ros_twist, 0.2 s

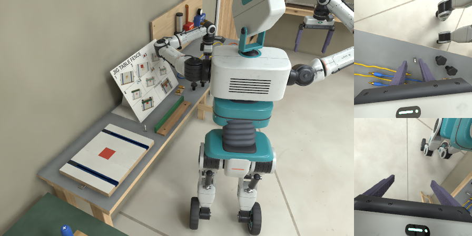R 310 -340 292, -1 0 -100, 0 100 0, 128. L 470 178 65, 0 0 -100, -100 1 0, 42. Base. Camera -1121 201 965, 77 8 -63, 10 -99 0

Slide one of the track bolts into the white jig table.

right_twist: {linear: {x: 0.000, y: 0.000, z: 0.000}, angular: {x: 0.00, y: 0.00, z: 0.00}}
right_gripper: {position: 0.128}
left_twist: {linear: {x: -0.019, y: 0.026, z: -0.025}, angular: {x: 0.00, y: -0.01, z: -0.19}}
left_gripper: {position: 0.024}
cmd_vel: {linear: {x: 0.000, y: 0.000}, angular: {z: 0.00}}
